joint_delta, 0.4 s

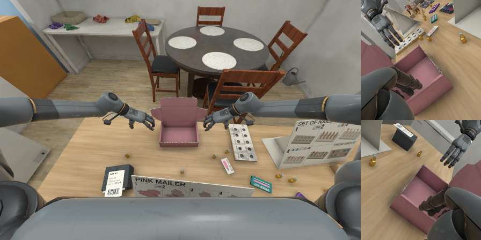R joints 74 72 -115 91 -25 38 74, 488 -204 134, 0 0 -100, 0 100 0, 96, tips 17 -13 122, 29 103 125, 6 107 125, -18 107 121. L joints 72 73 -112 89 -26 41 73, 491 219 135, 0 -1 -100, 0 100 -1, 96, tips 17 12 122, 29 -106 124, 6 -107 125, -18 -107 121. Torso joints 797. Base. Head 0 54. Camera 123 0 722, 58 0 -81, 0 -100 0

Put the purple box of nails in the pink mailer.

R479564499535482527445500t500504501i500499500m500499500r500498500 L502502499505497497503500t500500500i500500500m500500500r500500500 B500500500 E500500
